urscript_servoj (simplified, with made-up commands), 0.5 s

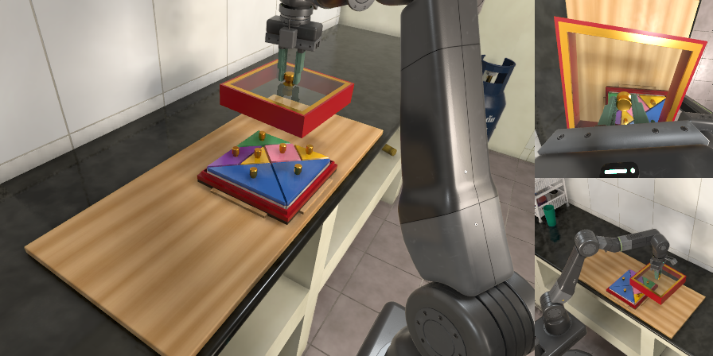R joints 28 39 53 0 88 50, 554 -337 190, 0 0 -100, -98 -21 0, 25. Torso joints 494. Base. Camera 131 382 521, 43 -67 -60, -81 -58 6
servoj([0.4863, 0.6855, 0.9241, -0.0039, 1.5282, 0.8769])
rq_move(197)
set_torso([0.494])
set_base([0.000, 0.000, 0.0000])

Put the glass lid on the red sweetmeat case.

servoj([0.3317, 0.4607, 1.2511, 0.0026, 1.4304, 0.9822])
rq_move(255)
set_base([0.000, 0.000, 0.0001])
